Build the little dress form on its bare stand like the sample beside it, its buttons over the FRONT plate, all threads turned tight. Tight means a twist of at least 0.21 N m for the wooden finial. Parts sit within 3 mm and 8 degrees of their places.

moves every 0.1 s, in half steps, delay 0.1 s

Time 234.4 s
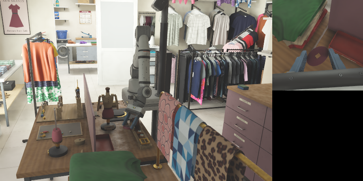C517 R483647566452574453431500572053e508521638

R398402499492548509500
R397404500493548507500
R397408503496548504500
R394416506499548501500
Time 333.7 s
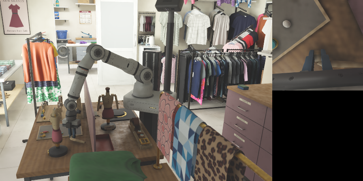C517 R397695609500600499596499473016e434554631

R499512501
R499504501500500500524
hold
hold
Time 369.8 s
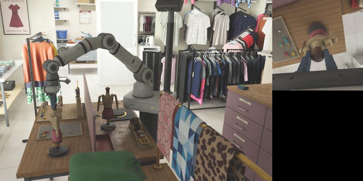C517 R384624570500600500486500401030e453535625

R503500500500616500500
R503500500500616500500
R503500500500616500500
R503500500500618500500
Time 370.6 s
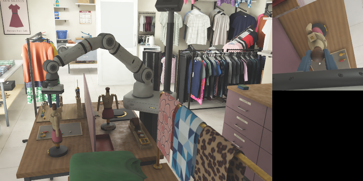C517 R385624570500600500402500522030e452535625

R500500500499572501500
hold
R500500500500504500500
hold
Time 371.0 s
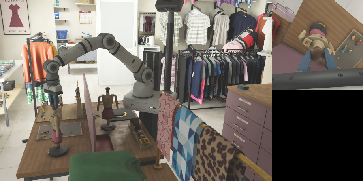C517 R385624570500600500420500560030e453535625

R500500500500500500512
hold
hold
hold
R500498500500492500500
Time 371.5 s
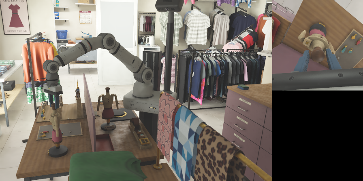C517 R385624569500600500420500560042e453535625

R500498500500454500500
R500500500500412500500
R501500501500390500500
R501500501500384500500
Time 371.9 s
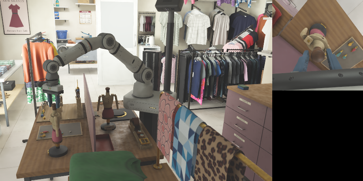C517 R385624569500600500403500523042e453535625

R500498500500384500500
R500500500500384500500
R500500500500384500500
R500500500500382500500
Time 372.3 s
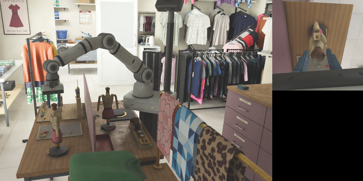C517 R385624569500600500417500444042e453535625

R500498500500382500500
R500500500500384500500
R500500500500384500500
R500500500500384500500
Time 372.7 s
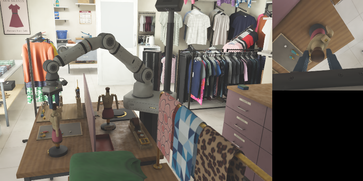C517 R385624569500600500485500401042e453535625

R501500501500384500500
R501500501500384500500
R499498501500384500500
R499498501500384500500
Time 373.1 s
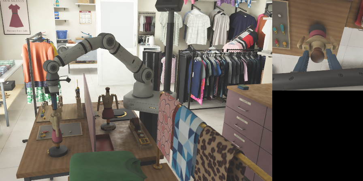C517 R385624569500600500563500422042e453535625

R500500500500384500500
R500500500500384500500
R500500500500384500500
R500500500500384500500
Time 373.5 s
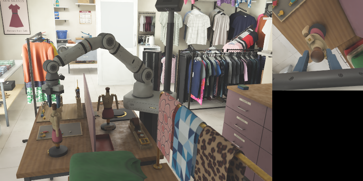C517 R385624569500600500600500493042e452535625

R500500500500382500500
R500498500499382501500
R501498501499384501500
R501498501500384500500
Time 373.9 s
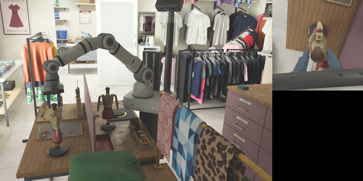C517 R385624569500600500572500569042e453535626

R500500500500384500500
R499500499500384500500
R500500500500384500500
R501500501500390500500
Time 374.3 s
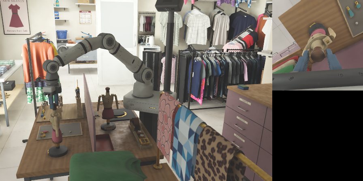C517 R385624569500600500498500600042e452535625

R501500501500430500500
R500500500499472501500
hold
R500498500500500500500
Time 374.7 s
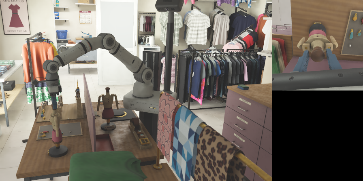C517 R385624569500600500457500590042e453535625

hold
hold
R500500500500500500460
R501500501500500500460
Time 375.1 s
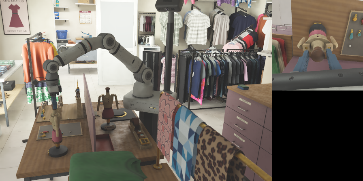C517 R385624569500600500457500590042e453535625

R500500500500500500461
R500500500
R500500500500508500500
R500500500500546500500
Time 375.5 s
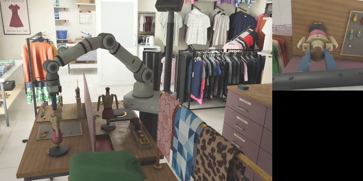C517 R385624570500600500458500591030e453535625

R500500500500588500500
R500500500500612500500
R500500500500616500500
R500500500500616500500
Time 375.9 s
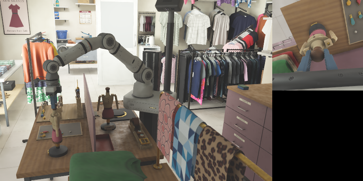C517 R385624569500600500518500598030e453535625

R500500500500616500500
R501500501500616500500
R501500501500618500500
R501500501500618500500
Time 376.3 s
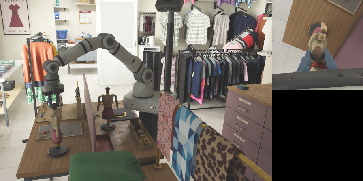C517 R385624569500600500584500554030e453535625

R501500501500616500500
R501500501500616500500
R501500501500616500500
R501500501500616500500
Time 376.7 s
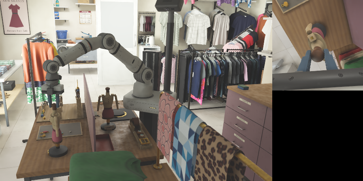C517 R385624569500600500597500474030e453535625

R501500501500616500500
R501500501500618500500
R501500501500618500500
R501500501500616500500
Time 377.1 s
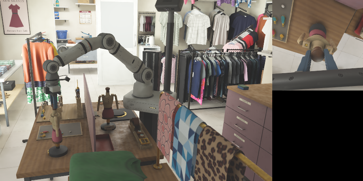C517 R385624569500600500546500411030e453535625

R501500501500616500500
R501500501500616500500
R503500500500616500500
R503500500500616500500
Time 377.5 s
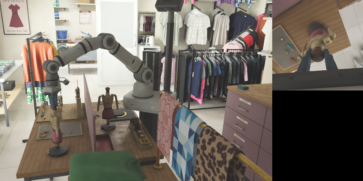C517 R385624570500600500466500406030e453535625

R503500500500618500500
R503500500500618500500
R503500500500616500500
R503500500500616500500
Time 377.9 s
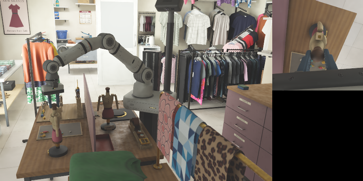C517 R385624570500600500408500462030e452535625

R501500499500616500500
R501500499500616500500
R500500500500610500500
R500500500500572500500
